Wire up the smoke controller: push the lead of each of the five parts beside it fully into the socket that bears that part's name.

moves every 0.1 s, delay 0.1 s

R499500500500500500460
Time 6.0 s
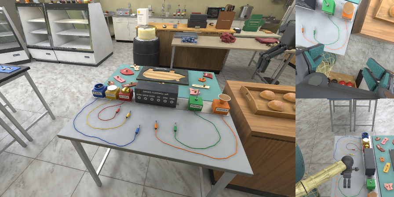C537 R613551358499600501597501475112e654501246

R496502501500500500460
R491507502500500500460
R482513503500500500460
R474519504500500500460
R467525506500499500460e493497517
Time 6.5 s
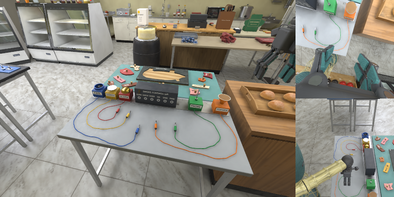C537 R607555359499600500597501475064e653500248

R461530508e491498523
R458533508e488497526
R456534508e486496528
R456533508500499500500e485496529
R456533508e483496531
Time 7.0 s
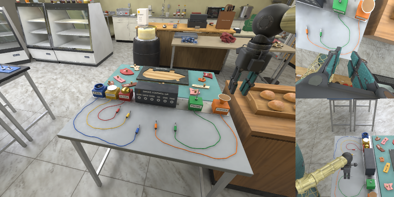C537 R587571363500600500597500476031e647498261

R456534508e481497532
R457534508e480499533
R458536507501499501500e479501534
R460537507e479502534
R462539507500499501500e478505535
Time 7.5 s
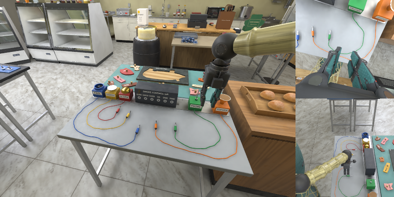C537 R562592368500600500597500477031e635496279

R464543507e477508536
R468545506e479511535
R472546505501499500500e480513534
R476547504e480515533
R480547503e482516530
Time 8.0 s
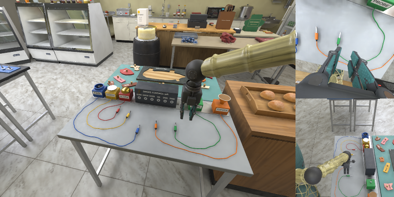C537 R546614371500600500598500478031e623501299

R485542503e485516526
R489536502500499501500e488515521
R493526501e491511515
R495517500e495507509
R497509500e497504505
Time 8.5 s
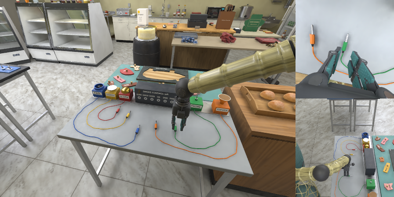C537 R538636373500600499598500479031e615509312

R498505500e499503503
Re500501501
R500500500
hold
hold
R499506502
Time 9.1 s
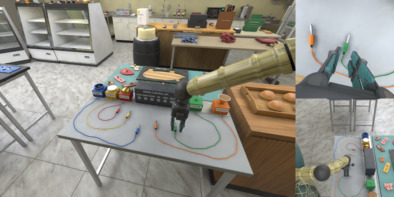C537 R537638373500600500598500479031e614510314

R498513503500499500500
R499517503
R499518502500499499500e497510509
R499514501
R500509500
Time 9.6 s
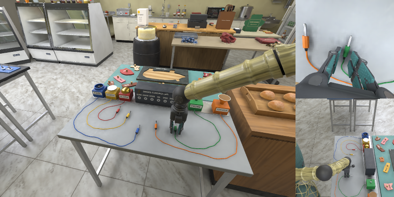C537 R537645374500600500598500481031e612514318

R500505500
hold
hold
R500501500500500500470
hold
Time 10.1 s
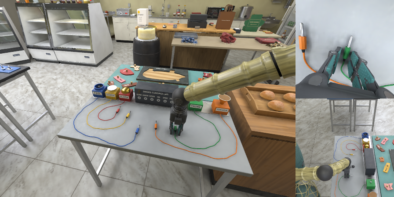C537 R537647374500600500598500481030e611515319

hold
R500501500
hold
hold
R499494503
R499487507
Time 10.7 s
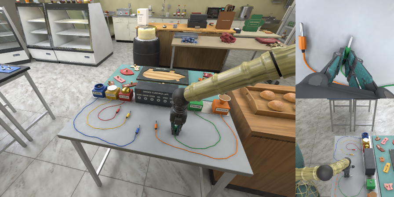C537 R537647375500600500598500481013e611515319

R498479514
R497475520e501498498
R495477532e497504504
R494483542e490508511
R493492543e487511515
